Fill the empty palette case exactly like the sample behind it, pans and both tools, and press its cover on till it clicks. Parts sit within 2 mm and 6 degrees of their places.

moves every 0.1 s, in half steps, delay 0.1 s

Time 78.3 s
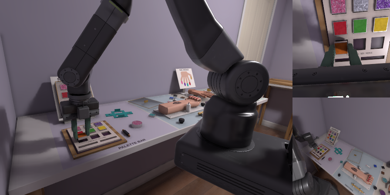C516 R447572374495600507580500560029e495434358

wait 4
R504498502
hold
hold
hold
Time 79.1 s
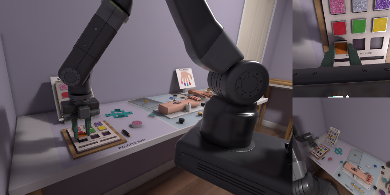C516 R448572375495600507580500560029e495434358

R504504500
R504510500
R503510498
R502508499
R503508501
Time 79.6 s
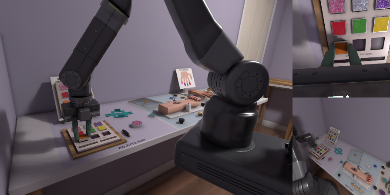C516 R448574374495600507580499560029e493435357

R501506502
hold
R503500501
hold
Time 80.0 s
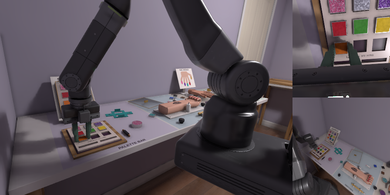C516 R448576375495600507580500560029e493436358

hold
R503500501500500500510
R503500501500500500505
hold
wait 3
